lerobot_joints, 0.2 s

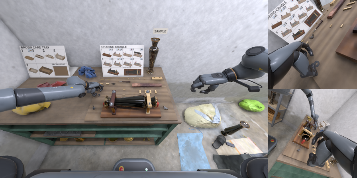R joints 56 108 -62 104 157 -67 -85, 462 -352 221, 5 23 -97, 17 96 24, 17, tips 17 23 107, 26 70 109, 6 44 75, -13 40 66. L joints 65 78 -94 102 66 -21 31, 611 296 35, -1 -2 -100, -91 41 0, 15, tips 17 -24 108, 26 -69 109, 6 -44 75, -13 -40 66. Torso joints 626. Base. Head 0 47. Camera 130 0 601, 68 0 -73, 0 -100 0
{"right_j1.pos": 55.9, "right_j2.pos": 107.6, "right_j3.pos": -61.9, "right_j4.pos": 103.6, "right_j5.pos": 157.1, "right_j6.pos": -67.3, "right_j7.pos": -84.6, "right_grip.pos": 18, "right_thumb_x.pos": 17.1, "right_thumb_y.pos": 22.9, "right_thumb_z.pos": 107.2, "right_index_x.pos": 26.1, "right_index_y.pos": 70.2, "right_index_z.pos": 108.8, "right_middle_x.pos": 5.6, "right_middle_y.pos": 43.6, "right_middle_z.pos": 75.2, "right_ring_x.pos": -13.1, "right_ring_y.pos": 40.3, "right_ring_z.pos": 66.5, "left_j1.pos": 64.8, "left_j2.pos": 78.3, "left_j3.pos": -93.8, "left_j4.pos": 101.8, "left_j5.pos": 65.6, "left_j6.pos": -20.9, "left_j7.pos": 31.4, "left_grip.pos": 16, "left_thumb_x.pos": 17.3, "left_thumb_y.pos": -24.3, "left_thumb_z.pos": 107.7, "left_index_x.pos": 25.9, "left_index_y.pos": -68.5, "left_index_z.pos": 109.2, "left_middle_x.pos": 5.6, "left_middle_y.pos": -43.7, "left_middle_z.pos": 74.6, "left_ring_x.pos": -13.1, "left_ring_y.pos": -40.0, "left_ring_z.pos": 66.4, "t1.pos": 626.1, "forward.pos": 0.0, "left.pos": 0.0, "turn_left.pos": 0.0, "pan.pos": 0.1, "tilt.pos": 47.1}

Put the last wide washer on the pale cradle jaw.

{"right_j1.pos": 55.9, "right_j2.pos": 107.5, "right_j3.pos": -61.9, "right_j4.pos": 103.6, "right_j5.pos": 157.1, "right_j6.pos": -67.3, "right_j7.pos": -84.6, "right_grip.pos": 18, "right_thumb_x.pos": 17.2, "right_thumb_y.pos": 23.1, "right_thumb_z.pos": 107.6, "right_index_x.pos": 26.2, "right_index_y.pos": 70.2, "right_index_z.pos": 108.7, "right_middle_x.pos": 5.6, "right_middle_y.pos": 43.8, "right_middle_z.pos": 74.5, "right_ring_x.pos": -13.3, "right_ring_y.pos": 40.4, "right_ring_z.pos": 66.4, "left_j1.pos": 63.8, "left_j2.pos": 77.8, "left_j3.pos": -93.8, "left_j4.pos": 101.2, "left_j5.pos": 64.5, "left_j6.pos": -20.2, "left_j7.pos": 31.9, "left_grip.pos": 16, "left_thumb_x.pos": 17.3, "left_thumb_y.pos": -24.1, "left_thumb_z.pos": 107.8, "left_index_x.pos": 26.3, "left_index_y.pos": -68.5, "left_index_z.pos": 109.1, "left_middle_x.pos": 5.6, "left_middle_y.pos": -43.7, "left_middle_z.pos": 74.2, "left_ring_x.pos": -13.2, "left_ring_y.pos": -40.0, "left_ring_z.pos": 66.0, "t1.pos": 626.1, "forward.pos": -0.2, "left.pos": 0.0, "turn_left.pos": 0.0, "pan.pos": 0.1, "tilt.pos": 47.1}
